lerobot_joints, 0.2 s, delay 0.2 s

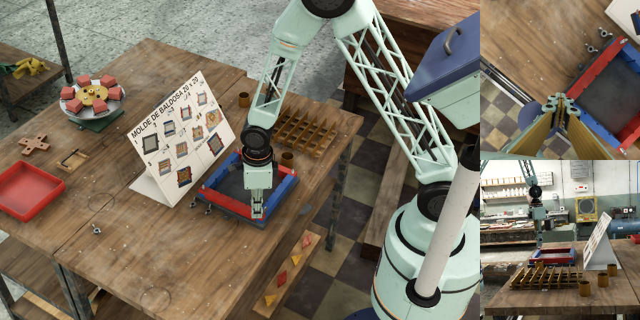R joints -17 30 136 -2 14 -15, 526 146 88, 0 -1 -100, 55 -83 1, 0. Torso joints 166. Base. Camera -54 1171 1403, 39 -62 -68, -85 -53 0
{"j1.pos": -16.8, "j2.pos": 30.1, "j3.pos": 136.3, "j4.pos": -2.4, "j5.pos": 14.0, "j6.pos": -14.6, "grip.pos": 0, "t1.pos": 165.5, "forward.pos": 0.0, "left.pos": 0.0, "turn_left.pos": 0.0}

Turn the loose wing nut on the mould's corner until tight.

{"j1.pos": -11.3, "j2.pos": 30.5, "j3.pos": 135.2, "j4.pos": 0.4, "j5.pos": 14.3, "j6.pos": -36.8, "grip.pos": 0, "t1.pos": 165.5, "forward.pos": 0.0, "left.pos": 0.0, "turn_left.pos": 0.0}
